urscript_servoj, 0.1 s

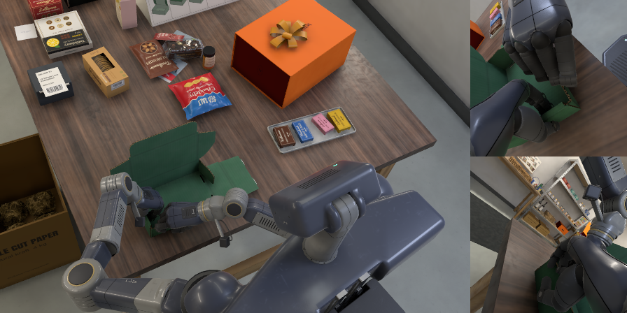R joints 30 10 -65 97 37 -44 -41, 435 90 53, 32 31 -90, 37 83 42, 8, tips 18 29 106, 18 61 108, 6 44 74, -10 40 66, -22 39 60. L joints 32 70 -95 66 98 -64 -69, 513 109 27, 6 18 -98, 13 97 18, 3, tips 16 -31 125, 21 -49 123, 7 -50 125, -10 -43 52, -22 -42 51. Torso joints 691. Base. Camera -179 476 1496, 41 -41 -82, -60 -80 10
servoj([0.5261, 0.1770, -1.1284, 1.6960, 0.6506, -0.7750, -0.7149]) # right
rq_move(233) # right
set_thumb([0.018, 0.029, 0.106]) # right
set_index([0.018, 0.061, 0.108]) # right
set_middle([0.006, 0.044, 0.074]) # right
set_ring([-0.010, 0.040, 0.066]) # right
set_little([-0.022, 0.039, 0.060]) # right
servoj([0.5546, 1.2219, -1.6643, 1.1599, 1.7085, -1.1228, -1.2018]) # left
rq_move(247) # left
set_thumb([0.016, -0.031, 0.125]) # left
set_index([0.021, -0.049, 0.123]) # left
set_middle([0.007, -0.050, 0.125]) # left
set_ring([-0.010, -0.043, 0.052]) # left
set_little([-0.022, -0.042, 0.051]) # left
set_torso([0.691])
set_base([0.000, 0.000, 0.0000])

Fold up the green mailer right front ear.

servoj([0.4879, 0.2332, -1.1205, 1.6382, 0.6847, -0.7315, -0.7011]) # right
rq_move(248) # right
set_thumb([0.018, 0.033, 0.106]) # right
set_index([0.019, 0.056, 0.108]) # right
set_little([-0.021, 0.039, 0.060]) # right
servoj([0.5405, 1.2002, -1.6695, 1.1029, 1.7189, -1.1349, -1.2266]) # left
rq_move(255) # left
set_thumb([0.021, -0.077, 0.101]) # left
set_index([0.019, -0.034, 0.115]) # left
set_middle([0.003, -0.028, 0.112]) # left
set_ring([-0.011, -0.044, 0.056]) # left
set_torso([0.690])
